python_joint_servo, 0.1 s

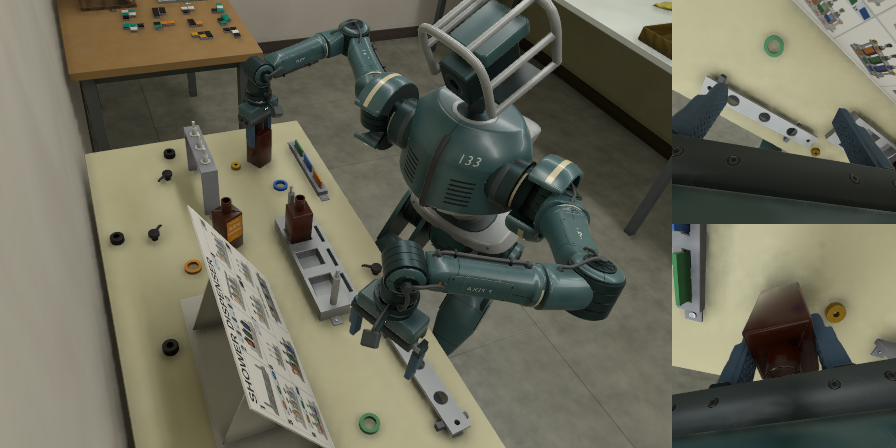R joints 82 130 -87 122 -87 85 -104, 160 -541 81, 0 0 -100, 99 10 0, 51. L joints 109 34 -96 80 105 -97 47, 522 179 209, 0 0 -100, 0 -100 0, 110. Torso joints 294. Base. Camera 1007 422 995, -57 -44 -69, -67 73 9
right.servo_j([1.431, 2.273, -1.517, 2.131, -1.524, 1.477, -1.813])
right.gripper.move(0.051)
left.servo_j([1.905, 0.585, -1.679, 1.405, 1.833, -1.694, 0.822])
left.gripper.move(0.110)
torso.move(0.294)
base.move(0.000, 0.000, 0.000)

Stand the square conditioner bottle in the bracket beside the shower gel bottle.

right.servo_j([1.429, 2.274, -1.497, 2.132, -1.513, 1.492, -1.812])
right.gripper.move(0.045)
